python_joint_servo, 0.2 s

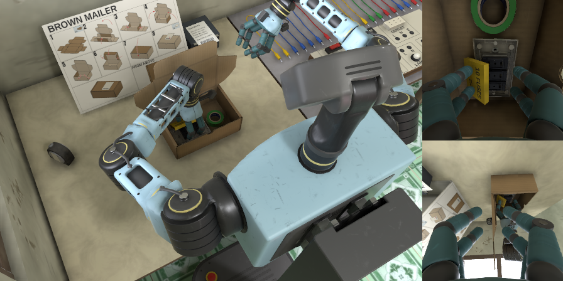R joints 59 43 -49 67 104 -88 -163, 561 -207 198, -3 69 -73, -100 0 4, 30, tips 18 -23 131, 19 23 131, -19 23 131, -19 -24 131. L joints 58 17 -76 80 60 -88 60, 482 38 43, 0 0 -100, -100 -1 0, 59, tips 19 38 131, 19 -37 131, -19 -37 131, -19 37 131. Torso joints 757. Base. Camera -136 338 1098, 43 -27 -86, -48 -88 3
right.servo_j([1.038, 0.750, -0.854, 1.169, 1.823, -1.529, -2.850])
right.gripper.move(0.030)
right.move_thumb(0.018, -0.023, 0.131)
right.move_index(0.019, 0.023, 0.131)
right.move_middle(-0.019, 0.023, 0.131)
right.move_ring(-0.019, -0.024, 0.131)
left.servo_j([1.020, 0.293, -1.331, 1.390, 1.040, -1.532, 1.055])
left.gripper.move(0.059)
left.move_thumb(0.019, 0.038, 0.131)
left.move_index(0.019, -0.037, 0.131)
left.move_middle(-0.019, -0.037, 0.131)
left.move_ring(-0.019, 0.037, 0.131)
torso.move(0.757)
base.move(0.000, 0.000, 0.000)

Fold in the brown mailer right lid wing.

right.servo_j([1.035, 0.749, -0.854, 1.169, 1.823, -1.527, -2.852])
right.move_middle(-0.019, 0.024, 0.131)
right.move_ring(-0.019, -0.023, 0.131)
left.servo_j([1.076, 0.314, -1.310, 1.456, 1.091, -1.600, 1.084])
left.move_index(0.019, -0.037, 0.130)
left.move_middle(-0.019, -0.038, 0.131)
left.move_ring(-0.019, 0.038, 0.131)
torso.move(0.759)
